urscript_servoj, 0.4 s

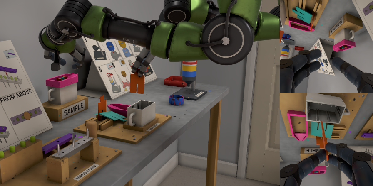R joints -43 -3 108 -45 -92 -62, 471 8 183, 46 23 -86, -35 94 7, 0, tips 0 -6 144, 12 7 146, -12 7 146. L joints 15 0 101 38 -50 -160, 591 188 223, 34 -71 -62, 91 42 0, 18, tips 0 18 145, 12 -17 146, -12 -17 146. Torso joints 815. Camera -154 1020 435, 50 -82 -26, -85 -53 1
servoj([-0.7463, -0.0580, 1.8785, -0.7792, -1.6104, -1.0797]) # right
rq_move(255) # right
set_thumb([0.000, -0.006, 0.144]) # right
set_index([0.012, 0.007, 0.146]) # right
set_middle([-0.012, 0.007, 0.146]) # right
servoj([0.2539, 0.0044, 1.7589, 0.6697, -0.8751, -2.8000]) # left
rq_move(218) # left
set_thumb([0.000, 0.018, 0.145]) # left
set_index([0.012, -0.017, 0.146]) # left
set_middle([-0.012, -0.017, 0.146]) # left
set_torso([0.815])

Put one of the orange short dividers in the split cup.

servoj([-0.7901, -0.0498, 1.8433, -0.8053, -1.7818, -0.8813]) # right
set_thumb([0.000, 0.020, 0.126]) # right
set_index([0.012, -0.017, 0.133]) # right
set_middle([-0.012, -0.016, 0.133]) # right
set_thumb([0.000, 0.019, 0.145]) # left
set_index([0.012, -0.017, 0.147]) # left
set_middle([-0.012, -0.017, 0.147]) # left
